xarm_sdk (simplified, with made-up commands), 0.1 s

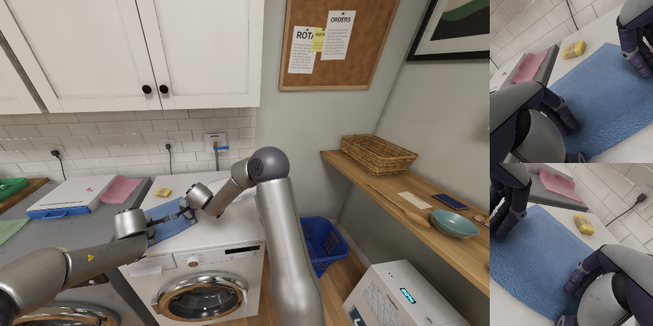R 576 -245 23, 3 0 -100, 100 -8 3, 33, tips 17 27 137, 25 76 138, 5 76 138, -14 77 134. L 600 -92 24, 2 -1 -100, -98 18 -2, 33, tips 17 -27 137, 25 -76 138, 6 -76 138, -14 -77 134. Camera 34 -63 619, 61 -61 -51, -70 -71 0
right.set_servo_cartesian([575.8, -244.6, 22.7, 178.4, -0.3, 85.6])
right.set_gripper_position(264)
right.move_thumb(16.9, 26.7, 136.9)
right.move_index(24.7, 76.0, 138.3)
right.move_middle(5.5, 76.1, 137.9)
right.move_ring(-14.1, 76.9, 134.0)
left.set_servo_cartesian([599.6, -91.6, 24.3, -178.6, -0.3, -100.2])
left.set_gripper_position(263)
left.move_thumb(16.9, -26.9, 136.5)
left.move_index(24.7, -76.1, 138.2)
left.move_middle(5.5, -76.1, 138.0)
left.move_ring(-14.1, -77.1, 133.9)

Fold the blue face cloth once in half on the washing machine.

right.set_servo_cartesian([576.5, -245.3, 15.8, 178.4, -0.4, 85.6])
right.set_gripper_position(267)
right.move_thumb(17.0, 26.4, 137.0)
right.move_index(24.4, 76.0, 138.3)
right.move_middle(5.5, 76.5, 138.1)
right.move_ring(-14.4, 76.8, 134.1)
left.set_servo_cartesian([599.6, -91.6, 16.3, -178.6, -0.4, -100.3])
left.set_gripper_position(267)
left.move_thumb(17.0, -26.6, 136.6)
left.move_index(24.4, -76.3, 138.2)
left.move_middle(5.5, -76.3, 138.1)
left.move_ring(-14.4, -77.0, 134.0)
